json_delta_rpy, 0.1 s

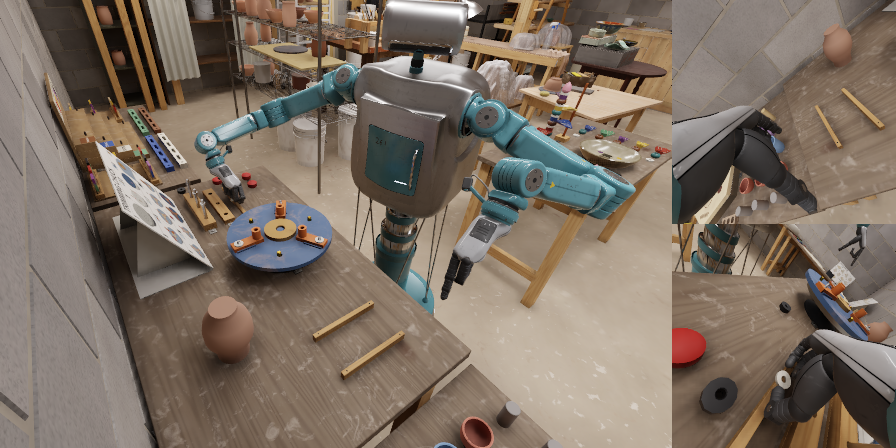R 458 -434 6, 0 -1 -100, 4 100 -1, 21, tips 17 22 106, 17 72 107, 6 44 74. L 474 387 212, 0 -1 -100, -100 -1 0, 72, tips 15 12 123, 16 -106 124, 6 -44 74. Base. Camera 1003 504 706, -61 -51 -61, -66 75 3

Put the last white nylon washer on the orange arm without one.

{"right": {"grip": 0.18, "thumb": {"thumb_x": 0.0, "thumb_y": 1.9, "thumb_z": 0.0}, "index": {"index_x": 0.0, "index_y": -2.5, "index_z": 0.0}}}
